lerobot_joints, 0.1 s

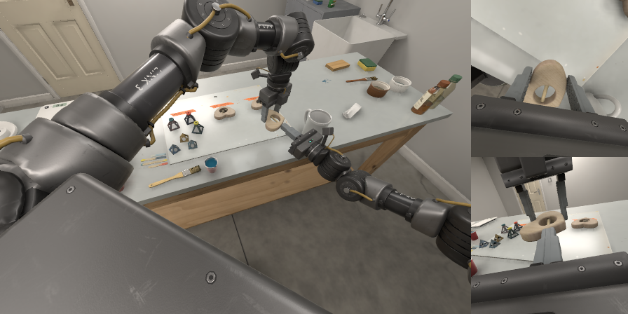R joints 64 16 -104 77 27 6 -109, 635 95 116, 43 90 4, 90 -43 0, 0. L joints 102 4 -122 52 -73 26 25, 667 164 123, 2 3 -100, 91 -41 0, 56. Torso joints 820. Camera 116 33 588, 54 27 -80, 45 -89 0
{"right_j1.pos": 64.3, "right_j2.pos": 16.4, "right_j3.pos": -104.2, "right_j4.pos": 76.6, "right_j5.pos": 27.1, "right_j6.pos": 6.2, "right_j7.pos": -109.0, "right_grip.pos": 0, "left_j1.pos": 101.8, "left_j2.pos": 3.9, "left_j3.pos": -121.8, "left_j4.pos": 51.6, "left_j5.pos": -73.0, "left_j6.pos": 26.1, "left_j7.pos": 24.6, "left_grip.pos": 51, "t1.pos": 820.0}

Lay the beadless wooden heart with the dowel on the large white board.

{"right_j1.pos": 64.0, "right_j2.pos": 13.8, "right_j3.pos": -104.0, "right_j4.pos": 73.1, "right_j5.pos": 27.9, "right_j6.pos": 7.6, "right_j7.pos": -108.0, "right_grip.pos": 0, "left_j1.pos": 101.6, "left_j2.pos": 3.7, "left_j3.pos": -121.1, "left_j4.pos": 51.9, "left_j5.pos": -72.7, "left_j6.pos": 26.9, "left_j7.pos": 24.8, "left_grip.pos": 42, "t1.pos": 820.7}
